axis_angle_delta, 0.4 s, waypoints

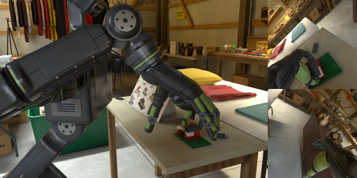R 378 -399 309, 0 0 -100, 100 0 0, 96, tips 15 -12 123, 21 106 124, 4 106 125, -13 107 122, -28 104 102. L 449 214 59, -2 3 -100, -86 -51 0, 62, tips 12 -7 124, 23 -84 125, 5 -85 125, -10 -43 56, -22 -42 51. Base. Camera 369 -844 496, -17 96 -23, 99 17 -3

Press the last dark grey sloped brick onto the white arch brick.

right position: 0.1 0.0 0.1; rotation: -0.52 -0.84 0.17 0.1
left position: 0.0 0.0 1.4; rotation: -0.78 -0.30 -0.54 0.5; gripper: 7.8; thumb: 0.2 0.7 0.0; index: 0.1 -0.8 0.0; middle: 0.1 -0.8 0.0; ring: 0.0 0.3 0.8; little: 0.1 0.3 0.7
base: 0.0 0.0 0.0
